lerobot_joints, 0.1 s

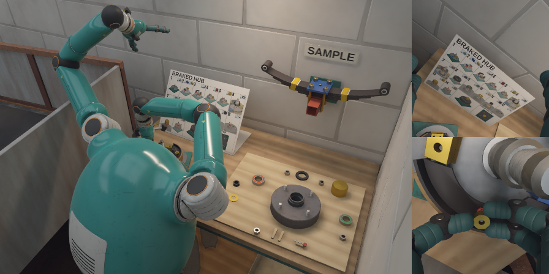R joints 125 -9 -80 71 -78 81 48, 258 265 79, 1 0 -100, -56 -83 0, 9, tips 0 -15 128, 12 11 130, -12 11 130. L joints 143 99 -64 116 -90 106 2, 410 352 508, 76 21 -61, 54 -72 43, 126, tips 0 75 145, 12 -74 147, -12 -74 147. Torso joints 450. Base. Camera -410 -679 1010, 58 54 -61, 66 -75 -4
{"right_j1.pos": 124.7, "right_j2.pos": -8.5, "right_j3.pos": -80.4, "right_j4.pos": 71.4, "right_j5.pos": -78.3, "right_j6.pos": 80.6, "right_j7.pos": 48.2, "right_grip.pos": 7, "right_thumb_x.pos": 0.0, "right_thumb_y.pos": -14.6, "right_thumb_z.pos": 128.5, "right_index_x.pos": 11.5, "right_index_y.pos": 10.6, "right_index_z.pos": 129.8, "right_middle_x.pos": -11.5, "right_middle_y.pos": 11.4, "right_middle_z.pos": 129.5, "left_j1.pos": 142.8, "left_j2.pos": 98.8, "left_j3.pos": -64.4, "left_j4.pos": 116.0, "left_j5.pos": -90.2, "left_j6.pos": 105.7, "left_j7.pos": 1.8, "left_grip.pos": 100, "left_thumb_x.pos": 0.0, "left_thumb_y.pos": 75.1, "left_thumb_z.pos": 145.4, "left_index_x.pos": 11.5, "left_index_y.pos": -74.1, "left_index_z.pos": 146.5, "left_middle_x.pos": -11.5, "left_middle_y.pos": -74.1, "left_middle_z.pos": 146.5, "t1.pos": 449.7, "forward.pos": 0.0, "left.pos": 0.0, "turn_left.pos": 0.0}

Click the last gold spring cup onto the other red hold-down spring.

{"right_j1.pos": 125.0, "right_j2.pos": -8.5, "right_j3.pos": -80.1, "right_j4.pos": 71.4, "right_j5.pos": -78.1, "right_j6.pos": 80.9, "right_j7.pos": 48.1, "right_grip.pos": 17, "right_thumb_x.pos": 0.0, "right_thumb_y.pos": -22.6, "right_thumb_z.pos": 130.5, "right_index_x.pos": 11.5, "right_index_y.pos": 19.6, "right_index_z.pos": 130.8, "right_middle_x.pos": -11.5, "right_middle_y.pos": 19.4, "right_middle_z.pos": 130.5, "left_j1.pos": 142.8, "left_j2.pos": 98.8, "left_j3.pos": -64.4, "left_j4.pos": 116.0, "left_j5.pos": -90.2, "left_j6.pos": 105.7, "left_j7.pos": 1.7, "left_grip.pos": 100, "left_thumb_x.pos": 0.0, "left_thumb_y.pos": 75.2, "left_thumb_z.pos": 145.4, "left_index_x.pos": 11.5, "left_index_y.pos": -74.1, "left_index_z.pos": 146.5, "left_middle_x.pos": -11.5, "left_middle_y.pos": -74.1, "left_middle_z.pos": 146.5, "t1.pos": 449.7, "forward.pos": 0.0, "left.pos": 0.0, "turn_left.pos": 0.0}
